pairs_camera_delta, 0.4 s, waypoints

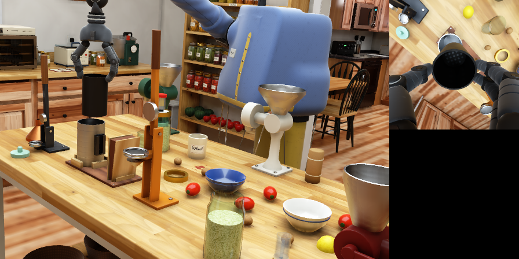R -349 -194 1595, -8 96 25, 100 8 -2, 80, tips 0 -53 176, 15 50 178, -15 50 178. Base. Camera 591, 8 -96 -25

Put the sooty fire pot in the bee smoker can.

position x=-19 y=+25 z=+32 rotation rx=-0.1 ry=+0.0 rz=+0.0 grip=-15 thumb thumb_x=+0 thumb_y=+21 thumb_z=-3 index index_x=+0 index_y=-18 index_z=-2 middle middle_x=+0 middle_y=-17 middle_z=-2 | base forward=+0 left=+0 turn_left=+0.0
